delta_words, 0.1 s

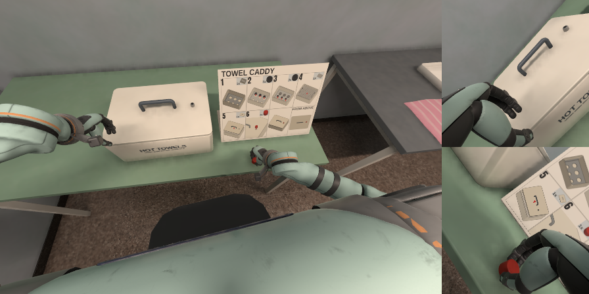R 155 608 260, 0 100 0, -32 0 95, 16, tips 13 25 104, 18 53 105, 3 53 105. L -321 398 241, 0 100 -1, 14 -1 -99, 29, tips 13 -19 104, 18 -60 105, 3 -60 105. Base. Camera 1405, 1 88 47, 100 -2 0

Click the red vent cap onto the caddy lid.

R right 1 up 4 away 1 close 15t501516494i500490497m501494497 L right 0 close 1t500500500i500500500m500500500 B500500500
